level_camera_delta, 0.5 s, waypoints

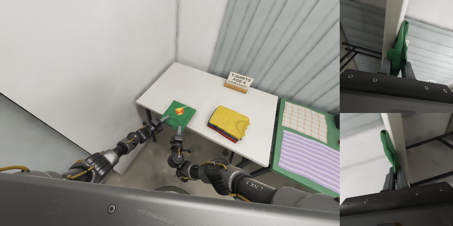R 63 738 414, 15 13 98, -8 99 -12, 7. L -17 738 492, 73 10 68, 5 -100 9, 23. Base. Head 6 54. Camera 752, 0 81 59, 100 0 0

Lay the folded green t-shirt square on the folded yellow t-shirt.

R501491502500500500527 L500500500499500500490 B500500500
